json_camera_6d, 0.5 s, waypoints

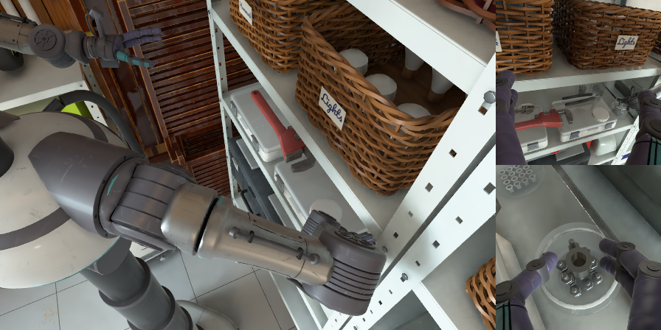R 273 192 728, 80 40 46, -5 79 -61, 30, tips 0 -21 96, 8 20 97, -8 20 97. L -171 -211 617, 100 -1 5, 4 77 -64, 83, tips 0 50 96, 8 -49 97, -8 -49 97. Camera 801, -3 -61 -79
{"right": {"position": [0.273, 0.192, 0.728], "rotation": [0.603, -0.459, -0.652, -0.050, 0.794, -0.605], "gripper": 0.030, "thumb": [0.000, -0.021, 0.096], "index": [0.008, 0.020, 0.097], "middle": [-0.008, 0.020, 0.097]}, "left": {"position": [-0.171, -0.211, 0.617], "rotation": [0.037, -0.640, -0.767, 0.040, 0.768, -0.639], "gripper": 0.083, "thumb": [0.000, 0.050, 0.096], "index": [0.008, -0.049, 0.097], "middle": [-0.008, -0.049, 0.097]}}

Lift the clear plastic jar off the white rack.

{"right": {"position": [0.272, 0.185, 0.722], "rotation": [0.603, -0.459, -0.652, -0.050, 0.794, -0.605], "gripper": 0.061, "thumb": [0.000, -0.038, 0.096], "index": [0.008, 0.037, 0.097], "middle": [-0.008, 0.037, 0.097]}, "left": {"position": [-0.171, -0.211, 0.617], "rotation": [0.037, -0.640, -0.767, 0.040, 0.768, -0.639], "gripper": 0.083, "thumb": [0.000, 0.050, 0.096], "index": [0.008, -0.049, 0.097], "middle": [-0.008, -0.049, 0.097]}}
